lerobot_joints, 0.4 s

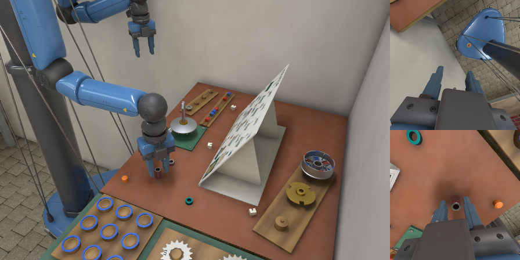R joints 21 -6 98 0 -93 39, 379 -331 35, 0 0 -100, -87 -49 0, 36. L joints -12 -28 141 0 -113 -48, 251 180 175, 2 0 -100, -86 -50 -1, 49. Torso joints 840. Base. Camera 524 -982 704, -4 78 -62, 100 6 1
{"right_j1.pos": 21.2, "right_j2.pos": -5.6, "right_j3.pos": 98.4, "right_j4.pos": 0.2, "right_j5.pos": -92.9, "right_j6.pos": 39.2, "right_grip.pos": 38, "left_j1.pos": -12.0, "left_j2.pos": -27.6, "left_j3.pos": 141.1, "left_j4.pos": -0.1, "left_j5.pos": -112.7, "left_j6.pos": -47.9, "left_grip.pos": 52, "t1.pos": 840.2, "forward.pos": 0.0, "left.pos": 0.0, "turn_left.pos": 0.0}

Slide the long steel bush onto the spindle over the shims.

{"right_j1.pos": 21.3, "right_j2.pos": -5.6, "right_j3.pos": 95.9, "right_j4.pos": 0.2, "right_j5.pos": -90.3, "right_j6.pos": 39.2, "right_grip.pos": 38, "left_j1.pos": -11.9, "left_j2.pos": -27.6, "left_j3.pos": 141.1, "left_j4.pos": -0.1, "left_j5.pos": -112.7, "left_j6.pos": -47.9, "left_grip.pos": 52, "t1.pos": 840.1, "forward.pos": 0.1, "left.pos": 0.0, "turn_left.pos": 0.0}
